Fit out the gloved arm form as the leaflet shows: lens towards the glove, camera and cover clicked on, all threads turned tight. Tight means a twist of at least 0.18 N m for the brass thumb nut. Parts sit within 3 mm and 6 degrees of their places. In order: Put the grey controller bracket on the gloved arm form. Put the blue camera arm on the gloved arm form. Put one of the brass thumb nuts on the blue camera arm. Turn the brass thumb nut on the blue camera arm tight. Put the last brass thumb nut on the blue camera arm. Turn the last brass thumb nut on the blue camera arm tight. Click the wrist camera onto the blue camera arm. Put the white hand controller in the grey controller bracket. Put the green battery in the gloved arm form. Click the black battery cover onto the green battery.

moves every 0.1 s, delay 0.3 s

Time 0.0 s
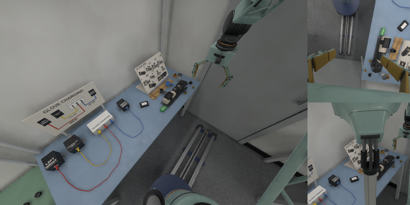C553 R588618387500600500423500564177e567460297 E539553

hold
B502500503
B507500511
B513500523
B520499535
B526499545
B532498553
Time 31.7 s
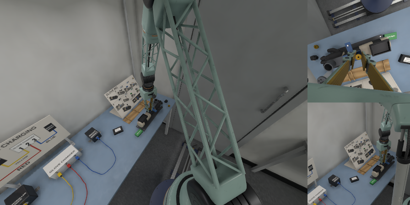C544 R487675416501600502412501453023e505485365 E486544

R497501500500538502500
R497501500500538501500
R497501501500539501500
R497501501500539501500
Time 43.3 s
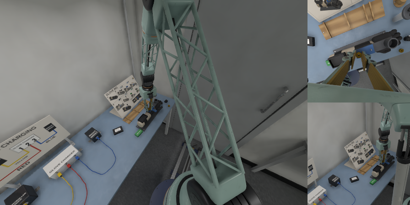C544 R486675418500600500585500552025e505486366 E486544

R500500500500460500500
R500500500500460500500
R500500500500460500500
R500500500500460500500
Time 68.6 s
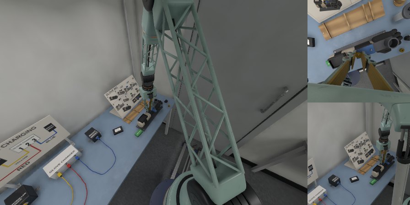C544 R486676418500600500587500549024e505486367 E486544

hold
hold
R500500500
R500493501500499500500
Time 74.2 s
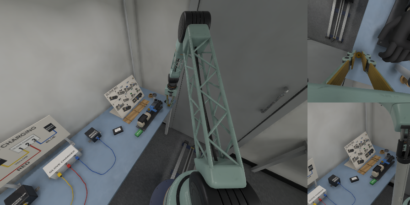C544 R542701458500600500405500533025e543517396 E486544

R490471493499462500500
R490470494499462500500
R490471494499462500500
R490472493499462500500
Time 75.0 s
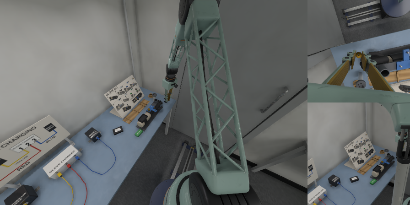C544 R534676453500600501425501434024e538497383 E486544

R481488488499462500500
R479492486499462500500
R477495485499462500500
R476497484500462500500
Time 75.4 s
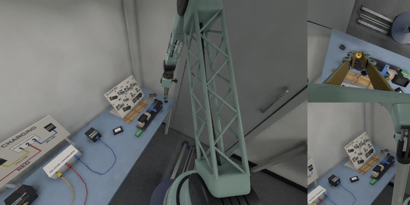C544 R528668448500600501476501403024e535490377 E486544

R476498484500462501500
R476498484499462501500
R476499484499461500500
R476500484499461500500
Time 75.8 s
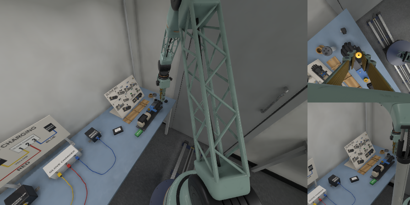C544 R517666442501600501534501406024e528486372 E486544

R476501484499462501500
R477503485499463501500
R478506485499463501500
R480507487499467501500
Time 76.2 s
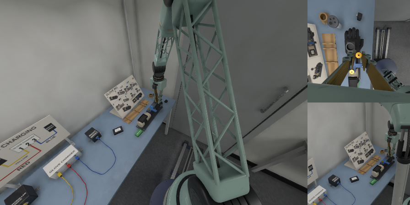C544 R507666435501600501581500442024e521484369 E486544

R483506490500473500500
R488504492500480500500
R492503494499486501500
R495503496499491501500
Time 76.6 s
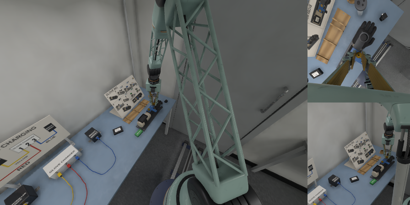C544 R497668428501600500600499491024e515484367 E486544

R497502498500495501500
R499500499500498501500
hold
hold
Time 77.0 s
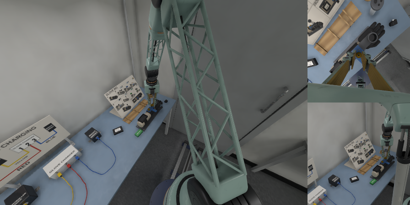C544 R494670426500600500599500511024e512484367 E486544

hold
R499503505
R499505509
R499505509
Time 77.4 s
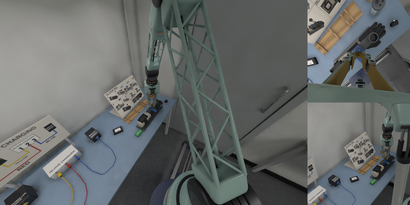C544 R494669426499600500599501512024e512484367 E486544

R499503506
R499504503
R500507501
R500508500
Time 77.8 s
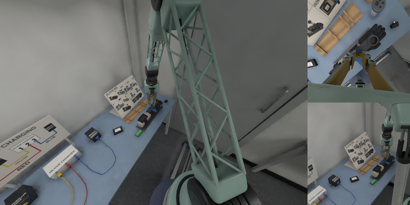C544 R493671429500600499599500512024e511487369 E486544

R500507500501501500500
R500504500500509499500
R500501500500518499500
R500501500500528500500
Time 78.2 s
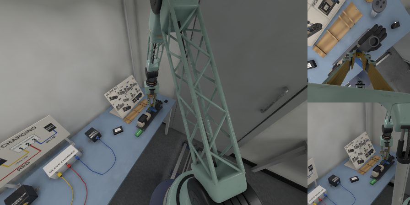C544 R493674430499600500599501512024e511488371 E486544

R500501500500536501500
R500501500500539501500
R500501500500539500500
R500501500500540500500
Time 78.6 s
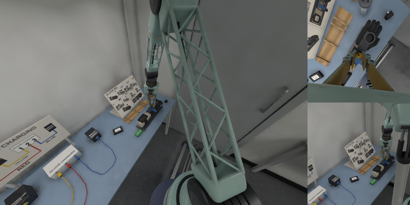C544 R493675430500600500598500478023e510489371 E486544

R500501500500540500500
R500501500500540500500
R500501500500539501500
R500501500500539501500
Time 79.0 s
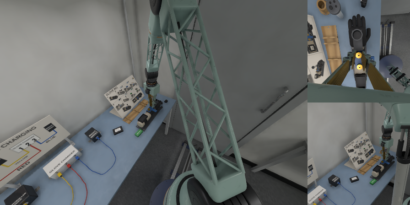C544 R494675430500600500567500426023e511489371 E486544

R500501500500539500500
R500501500500539499500
R500501500500539500500
R499501500500539501500
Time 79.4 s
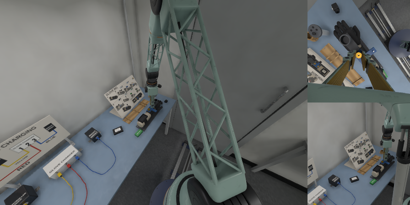C544 R494675430499600500512500401023e511489371 E486544

R500501500500539500500
R500501500500540500500
R500501500500540501500
R499501500500539501500
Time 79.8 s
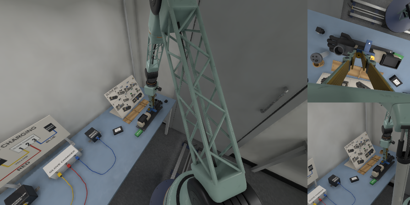C544 R493675430500600500453500412023e511489371 E486544

R499501500500539500500
R499501500500539500500
R500501500500539501500
R500501500500539500500
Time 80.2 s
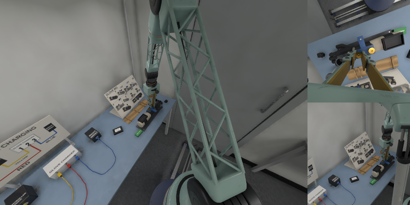C544 R493675429500600500411501455023e511489371 E486544

R499501500500540500500
R499501500500540501500
R499501500500539501500
R500501500500539500500
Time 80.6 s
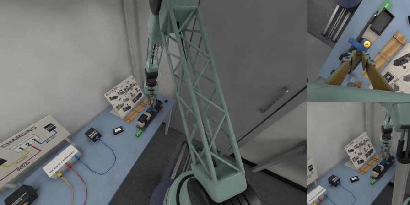C544 R493675429501600500401501514023e510489371 E486544

R499501500500539500500
R499501500501539500500
R499501500501539500500
R500501500500539501500
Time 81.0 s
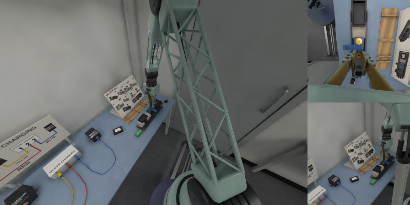C544 R493675430500600500427500569023e510489371 E486544

R500501500500540501500
R500501500500540500500
R499501500500539500500
R500500500500539501500
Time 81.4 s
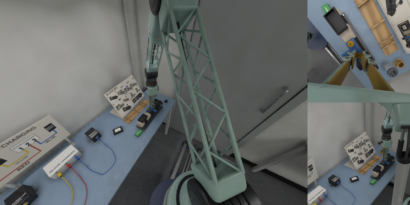C544 R493675430500600500480500598023e510489371 E486544

R500500500501540501500
R500501500500540500500
R500501500500540500500
R500500500500540500500
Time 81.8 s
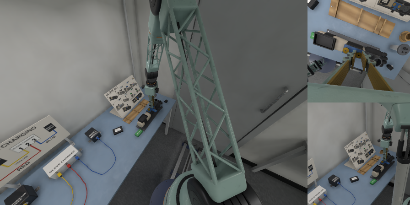C544 R493675430500600500540500592023e511489371 E486544

R500500500500533501500
R500500500500518500500
hold
hold
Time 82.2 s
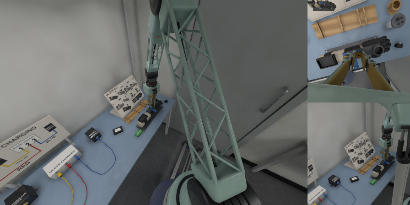C544 R493675430500600500585500552023e511489371 E486544

R500500500500494500510
R500500500500487500500
R500500500500476500500
R500500500500465500500
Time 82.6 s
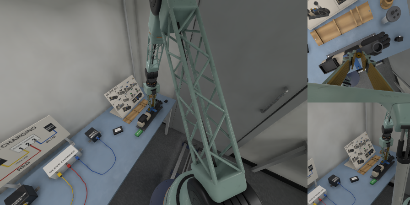C544 R493675430500600500590500545023e511489371 E486544

R500500500500461500500
R500500500500461500500
R500499500500460500500
R500499500500460500500
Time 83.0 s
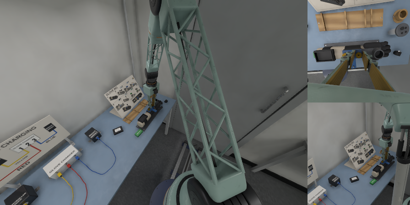C544 R493675430500600500563500578034e511489371 E486544

R500500500500461500500
R500501500500461500500
R500500500500460500500
R500499500500460500500
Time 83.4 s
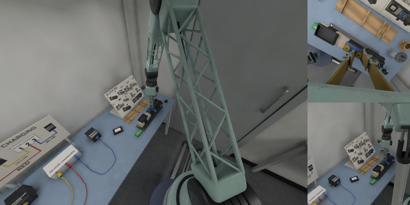C544 R493675430500600500507500600034e511489371 E486544

R500500500500461500500
R500500500499460500500
R500500500499460500500
R500500500500461500500
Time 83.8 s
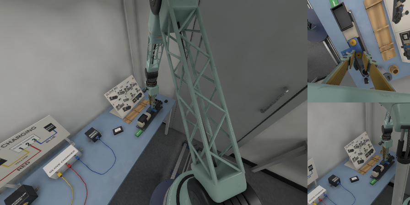C544 R493675430500600500448500585034e511489371 E486544

R500501499500461500500
R500500500500460500500
R500500500500460500500
R500500500500461500500
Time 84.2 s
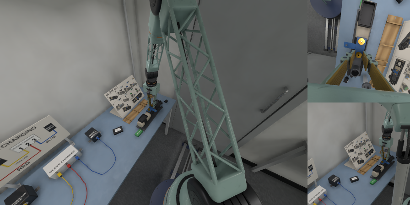C544 R493675430500600500408500540034e511489371 E486544

R500500500500461500500
R500500500500460500500
R500500500500460500500
R500500500501461500500
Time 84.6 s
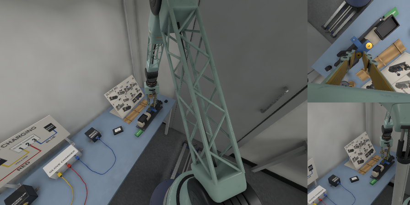C544 R493675430500600500402500479034e511489371 E486544

R500500500500461500500
R500500500500460500500
R500500501500460500500
R500500500500461500500
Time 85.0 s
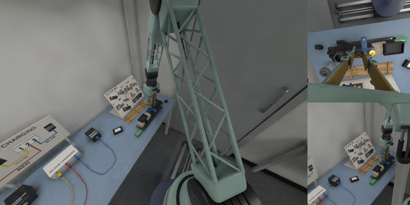C544 R493675429500600500432500427034e511489371 E486544

R500500500500461500500
R500500500500461500500
R500500500500460500500
R500500500500460500500
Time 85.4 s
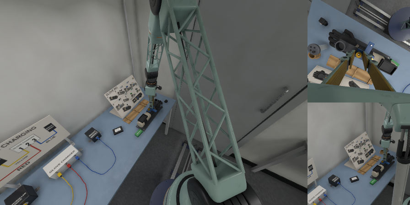C544 R493675430500600500487500401034e511489371 E486544

R500500500500461500500
R500500500500461500500
R500500500500460500500
R500500500500460500500
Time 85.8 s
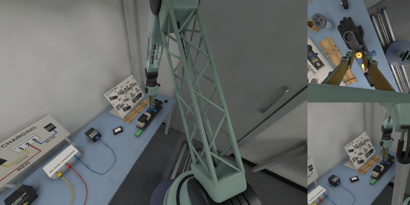C544 R493675430500600500547500412034e511489371 E486544

R500500500500461500500
R500500500500461500500
R500500500500461500500
R500500500500463500500
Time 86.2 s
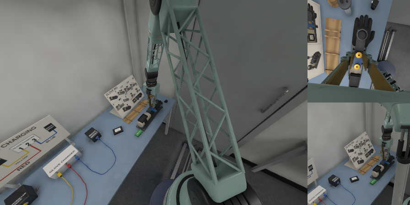C544 R493675430500600500590500456034e511489371 E486544

R500500500500477500500
hold
hold
hold
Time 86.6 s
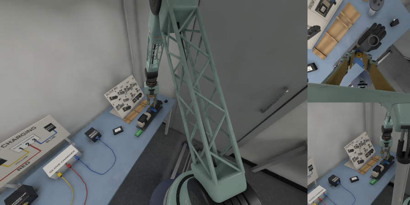C544 R493675430500600500599500510034e511489371 E486544

R500500500500505500482
R500500500500512500500
R500500500500524500500
R500500500500535500500
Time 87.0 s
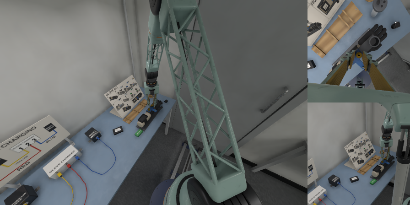C544 R493675430500600500599500511034e511489371 E486544

R500500500500540500500
R500500500500540500500
R500500500500539500500
R499500500500539500500
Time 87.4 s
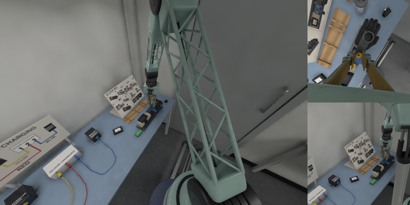C544 R493675430500600500595500470025e511489371 E486544

R499500500500540500500
R499500500500540500500
R500500500500540501500
R500500500500540500500
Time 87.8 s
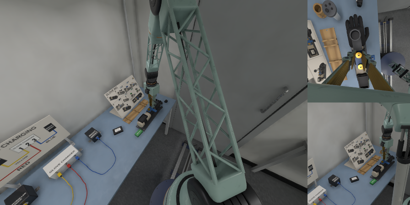C544 R493675430500600500560500420025e510489371 E486544

R499500500500539500500
R499500500500539500500
R499500500500540501500
R499500500500540501500
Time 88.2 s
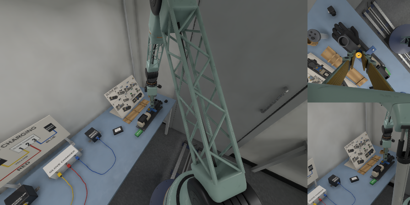C544 R493675430500600500503500400025e511489371 E486544

R500500500500539500500
R500500500500539500500
R499500500500539500500
R499500500500539500500
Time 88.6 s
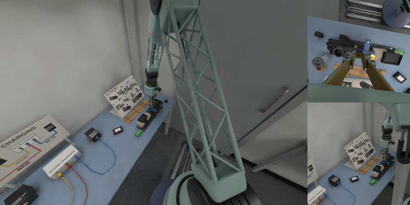C544 R493675430500600500444500417025e511489371 E486544

R499500500500540500500
R500500500500540500500
R500500500500539500500
R500500500500539500500
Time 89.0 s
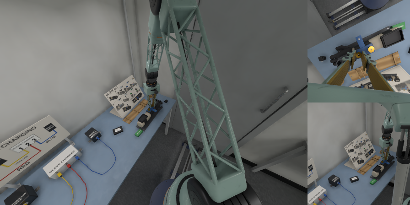C544 R493675430500600500407500464025e511489371 E486544

R499500500500540500500
R500500500500540501500
R500500500500539501500
R500500500500539500500
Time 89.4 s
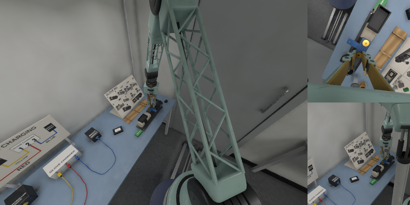C544 R493675430500600500403500525025e510489371 E486544

R499500500500540500500
R500500500500540500500
R500500500500540501500
R500500500500539500500
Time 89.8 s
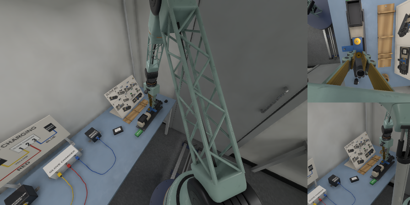C544 R493675430500600500435500576025e511489371 E486544

R500500500500539500500
R500500500500540500500
R500500500500540501500
R500500500500539500500
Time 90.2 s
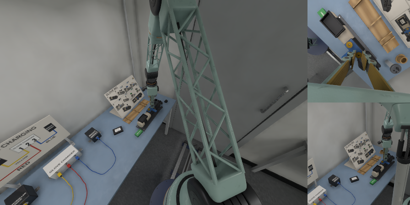C544 R493675430500600500491500600025e511489371 E486544

R500500500500539500500
R500500500500539500500
R500500500500540500500
R500500500500537500500
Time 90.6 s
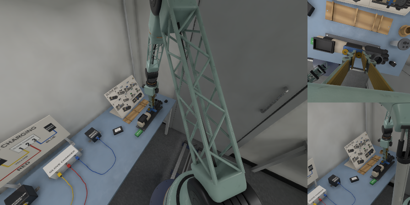C544 R493675430500600500550500586025e511489372 E486544

R500500500500522500500
hold
R500500500500501500500
hold
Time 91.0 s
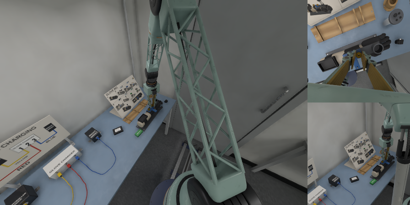C544 R493675430500600500589500546025e511489372 E486544

hold
R500500500500495500510
R500500500500488500509
R500500500500476500500
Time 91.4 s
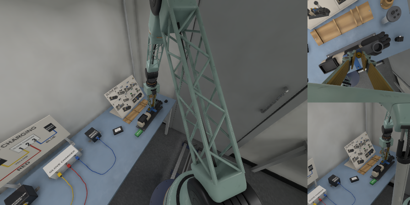C544 R493675430500600500590500544025e511489371 E486544

R500500500500465500500
R500500500500460500500
R500500500500460500500
R500500500500460500500
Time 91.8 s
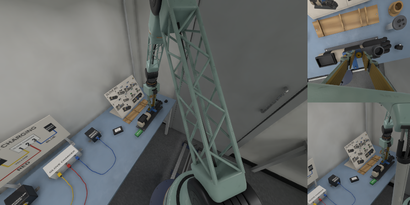C544 R493675430500600500575500567034e511489371 E486544

R500500500500461500500
R500500500500461500500
R500500500500460500500
R500500500500460500500
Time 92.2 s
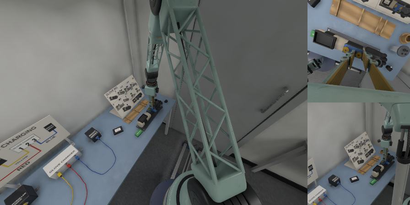C544 R493675430500600500522500598034e511489371 E486544

R500500500500461500500
R500500500500461500500
R500500500500460500500
R500500500500460500500
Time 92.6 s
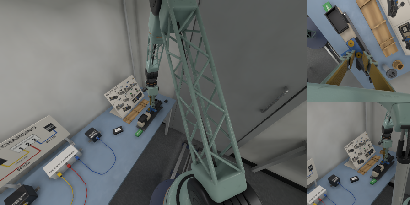C544 R493675430500600500461500592034e511489371 E486544

R500500500500461500500
R500500500500461500500
R500500500500461500500
R500500500500460500500
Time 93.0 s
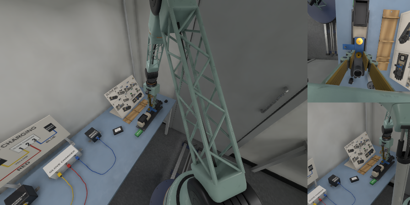C544 R493675430500600500415500553034e511489371 E486544

R500500500500460500500
R500500500500460500500
R500500500500461500500
R500500500500461500500
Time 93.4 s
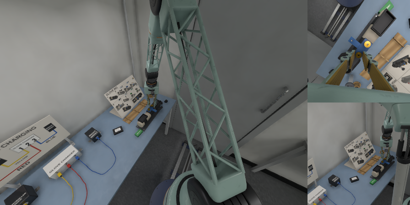C544 R493675430500600500400500494034e511489371 E486544

R500500500500461500500
R500500500500460499500
R500500500500460500500
R500500500500460500500
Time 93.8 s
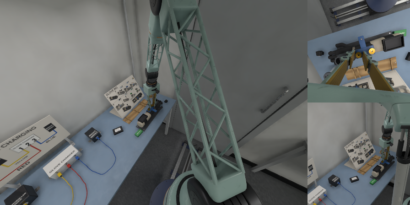C544 R493675430500600500422500438034e511489371 E486544

R501500500500461500500
R499500500500461500500
R500500500500461500500
R500500500500461500500
